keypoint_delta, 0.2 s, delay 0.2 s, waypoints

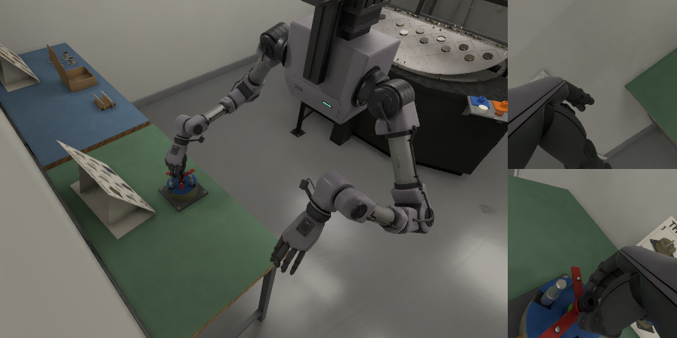R -275 1053 962, -1 100 -1, -38 -2 -93, 29, tips 15 25 125, 22 69 125, 5 68 126, -11 40 66, -27 38 59. L 144 784 443, 0 100 0, 74 0 67, 96, tips 15 12 123, 26 -105 124, 5 -106 125, -16 -106 122, -40 -102 103. Base. Camera 1193, 4 72 69, 100 -5 0

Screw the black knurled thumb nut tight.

R497499499461500500550499498t500500500i500499500m500500500r500500498l500500500 L499500499 B500500500
